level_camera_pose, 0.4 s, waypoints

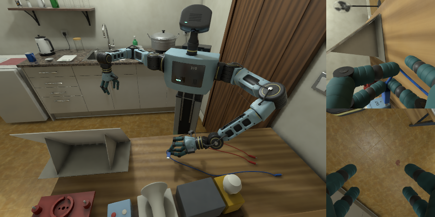R -358 526 896, -1 100 0, -56 0 -83, 64, tips 19 -40 131, 19 40 131, -19 40 131, -19 -39 131. L 43 601 461, -93 35 8, 35 93 -8, 11, tips 19 40 131, 19 13 111, -19 1 124, -19 17 131. Base. Camera 697, 1 61 79, 100 -2 0
R411631474499600500444500417064t500500500i500500500m500500500r500500500 L511650365407535508535593492011t500500500i500500500m500500500r500500500 B500500500

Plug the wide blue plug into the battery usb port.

R411631474500600500445500417064m500501500 L511650365407536508535593492010m500508496r500484493 B500499501
